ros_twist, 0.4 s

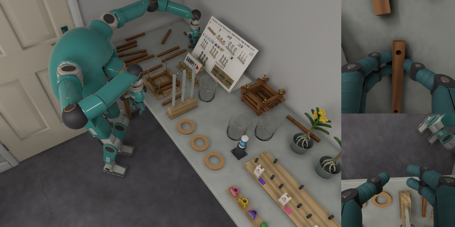R 351 -234 204, -1 -1 -100, -70 71 0, 25, tips 0 -22 146, 12 21 147, -12 20 146. L 494 585 16, -1 1 -100, -62 78 1, 12, tips 0 15 145, 12 -14 146, -12 -14 146. Base. Camera 666 -999 1178, -13 62 -78, 98 21 1

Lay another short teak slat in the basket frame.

right_twist: {linear: {x: 0.000, y: 0.000, z: 0.000}, angular: {x: 0.00, y: 0.00, z: 0.00}}
right_gripper: {position: 0.025}
right_thumb: {thumb_x: 0.000, thumb_y: 0.000, thumb_z: 0.000}
right_index: {index_x: 0.000, index_y: 0.000, index_z: 0.000}
right_middle: {middle_x: 0.000, middle_y: 0.000, middle_z: 0.000}
left_twist: {linear: {x: 0.000, y: 0.000, z: 0.015}, angular: {x: 0.00, y: 0.00, z: 0.00}}
left_gripper: {position: 0.000}
left_thumb: {thumb_x: 0.000, thumb_y: 0.000, thumb_z: 0.000}
left_index: {index_x: 0.000, index_y: 0.000, index_z: 0.000}
left_middle: {middle_x: 0.000, middle_y: 0.000, middle_z: 0.000}
cmd_vel: {linear: {x: 0.000, y: 0.000}, angular: {z: 0.000}}
